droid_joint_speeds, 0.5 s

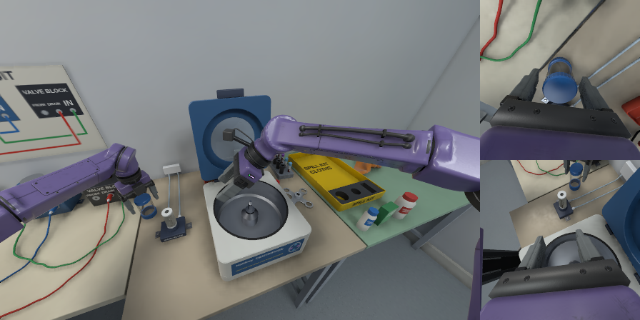R joints 136 32 62 101 -11 -58 152, 463 29 234, 2 65 -76, 100 0 2, 60. L joints 110 55 68 84 69 104 43, 563 347 67, 0 0 -100, 76 -65 0, 79. Torso joints 671. Base. Camera 138 -4 554, 82 -3 -57, -4 -100 0

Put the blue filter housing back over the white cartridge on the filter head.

[0.00, 0.00, 0.00, 0.00, 0.00, 0.00, 0.00, 0.36, 0.00, 0.00, 0.00, 0.01, 0.00, 0.00, 0.00, 0.54, 0.000, 0.000, 0.000, 0.000]
